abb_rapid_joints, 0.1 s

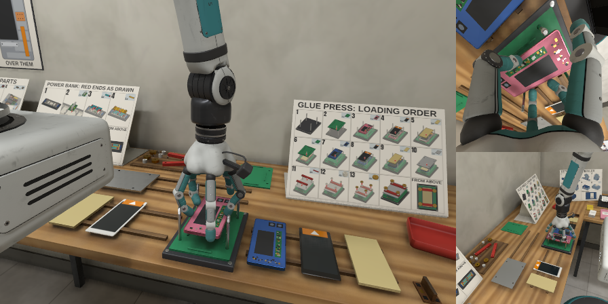R joints 28 28 135 1 17 -118, 378 -166 71, 0 0 -100, 0 100 0, 64, tips 0 -40 146, 90 -30 145, 22 33 146, -22 33 146, -90 -29 145. Torso joints 737. Base. Camera -93 -298 361, 93 19 -32, 22 -98 4
MoveAbsJ [27.7,28.0,134.7,0.6,17.3,-118.4], vmax, fine, tool0;
g_MoveTo 63.7;
Set_thumb [0.0,-39.9,146.3];
Set_index [90.2,-29.6,145.1];
Set_middle [22.1,33.2,146.1];
Set_ring [-22.2,33.1,146.1];
Set_little [-89.6,-28.7,145.2];
Set_torso [736.9];
Set_base [0.0,0.0,0.0];

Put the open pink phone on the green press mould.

MoveAbsJ [27.6,29.9,134.4,0.4,15.4,-118.1], vmax, fine, tool0;
g_MoveTo 48.7;
Set_thumb [0.0,-30.2,143.5];
Set_index [89.9,-29.5,145.2];
Set_middle [19.4,25.9,144.2];
Set_ring [-19.6,26.9,144.2];
Set_little [-90.0,-29.2,144.5];
